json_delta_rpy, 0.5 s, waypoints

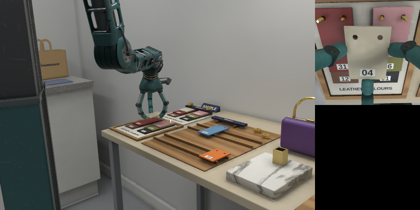R 307 333 857, 0 -1 -100, -15 -99 1, 60, tips 0 -39 152, 34 19 152, -32 18 152. Base. Camera 4 -830 1193, 26 93 -24, 96 -28 -4

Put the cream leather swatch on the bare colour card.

{"arm": {"position": {"x": -3.5, "y": 50.3, "z": -5.1}, "rotation": {"roll": 0.3, "pitch": -0.4, "yaw": 1.0}, "grip": 0.30, "thumb": {"thumb_x": 0.0, "thumb_y": 6.7, "thumb_z": -1.6}, "index": {"index_x": -8.0, "index_y": -7.0, "index_z": -2.0}, "middle": {"middle_x": 6.4, "middle_y": -3.7, "middle_z": -1.6}}, "base": {"forward": 0.1, "left": 0.0, "turn_left": 0.0}}
